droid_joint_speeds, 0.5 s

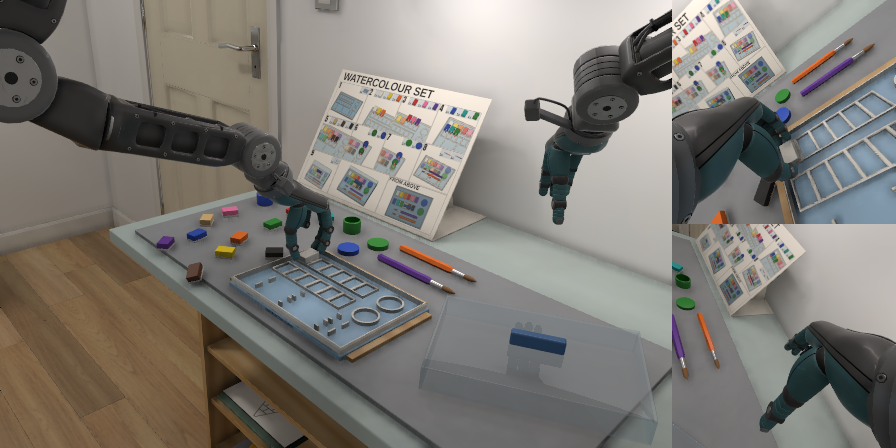R joints 3 84 -66 130 -14 -42 91, 286 -309 179, -1 0 -100, 99 14 -1, 96, tips 15 -12 123, 21 106 124, 4 106 125, -13 107 122. L joints -31 13 -27 104 -6 -35 5, 259 79 42, -1 0 -100, -88 48 1, 36, tips 15 -21 125, 24 -72 126, 6 -72 126, -10 -42 56. Torso joints 556. Base. Camera -618 -257 507, 87 28 -41, 32 -95 3

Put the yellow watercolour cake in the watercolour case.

[0.00, 0.00, 0.00, 0.00, 0.00, 0.00, 0.00, 0.00, 0.000, 0.000, 0.000, 0.000, 0.000, 0.000, 0.000, 0.000, 0.000, 0.000, 0.000, 0.000, 0.26, 0.82, -0.28, 0.15, 0.84, 0.11, -0.38, 0.62, 0.000, -0.003, 0.000, 0.000, 0.000, 0.000, 0.000, 0.002, 0.000, 0.000, 0.003, 0.016, 0.000, 0.000, 0.000, 0.000]
